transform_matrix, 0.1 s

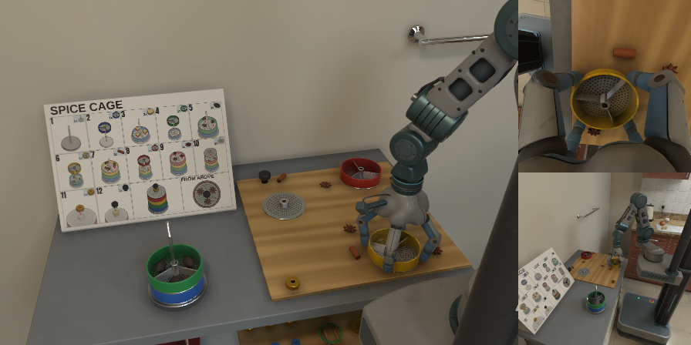R 366 20 34, 0 0 -100, 81 -59 0, 103, tips 0 -61 157, 61 0 157, 0 61 157, -61 0 157. Base. Camera -318 449 744, 81 -16 -56, -20 -98 -1
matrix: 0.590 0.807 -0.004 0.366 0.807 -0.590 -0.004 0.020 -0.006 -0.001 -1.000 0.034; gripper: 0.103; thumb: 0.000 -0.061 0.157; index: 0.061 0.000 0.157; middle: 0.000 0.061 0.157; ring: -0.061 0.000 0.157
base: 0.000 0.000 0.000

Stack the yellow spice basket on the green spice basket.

matrix: 0.547 0.837 -0.004 0.366 0.837 -0.547 -0.004 0.028 -0.006 -0.001 -1.000 0.056; gripper: 0.088; thumb: 0.000 -0.049 0.156; index: 0.042 0.000 0.156; middle: 0.000 0.041 0.155; ring: -0.040 0.000 0.155
